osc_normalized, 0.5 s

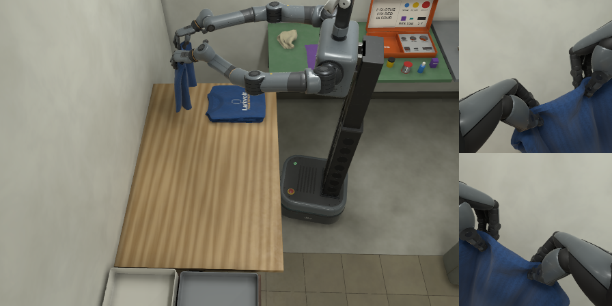R 857 -100 404, 25 32 -91, 92 22 33, 2, tips 16 34 125, 24 52 125, 6 54 125, -13 47 121. L 833 17 403, 40 -19 -90, -92 -14 -38, 3, tips 16 -34 125, 24 -54 126, 6 -54 126, -13 -49 122. Base. Camera 167 1461 1758, 16 -56 -81, -97 -22 -5

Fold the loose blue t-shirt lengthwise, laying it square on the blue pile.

[0.001, 0.000, -0.025, -0.143, 0.006, 0.032, 1.00, 0.000, 0.000, 0.000, 0.000, 0.000, 0.000, 0.000, 0.000, 0.000, 0.000, 0.000, 0.000, -0.001, 0.000, -0.023, 0.152, -0.042, -0.017, 1.00, 0.000, 0.000, 0.000, 0.000, 0.000, 0.000, 0.000, 0.000, 0.000, 0.000, 0.000, 0.000, 0.000, 0.000, 0.000]
